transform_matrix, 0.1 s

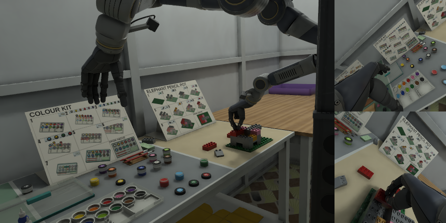R 247 -242 88, 5 -2 -100, 95 -30 5, 0, tips 14 40 123, 23 53 124, 6 55 125, -10 40 66, -22 39 59. L 360 402 330, 0 0 -100, -95 30 0, 96, tips 15 12 123, 21 -106 124, 4 -106 125, -13 -107 122, -28 -104 102. Base. Camera -95 856 422, 53 -82 -21, -85 -52 -9
right matrix: 0.305 0.951 0.050 0.247 0.952 -0.305 -0.016 -0.242 0.000 0.052 -0.999 0.088; gripper: 0.000; thumb: 0.014 0.040 0.123; index: 0.023 0.053 0.124; middle: 0.006 0.055 0.125; ring: -0.010 0.040 0.066; little: -0.022 0.039 0.059
left matrix: -0.297 -0.955 0.000 0.360 -0.955 0.297 -0.004 0.402 0.004 -0.001 -1.000 0.330; gripper: 0.096; thumb: 0.015 0.012 0.123; index: 0.021 -0.106 0.124; middle: 0.004 -0.106 0.125; ring: -0.013 -0.107 0.122; little: -0.028 -0.104 0.102
base: 0.000 0.000 0.000

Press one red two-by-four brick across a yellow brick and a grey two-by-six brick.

right matrix: 0.305 0.952 0.035 0.244 0.952 -0.305 -0.011 -0.241 0.000 0.036 -0.999 0.068; gripper: 0.005; thumb: 0.015 0.037 0.124; index: 0.024 0.058 0.125; middle: 0.006 0.056 0.125; little: -0.021 0.039 0.059
left matrix: -0.297 -0.955 -0.001 0.361 -0.955 0.297 -0.003 0.401 0.003 0.000 -1.000 0.330
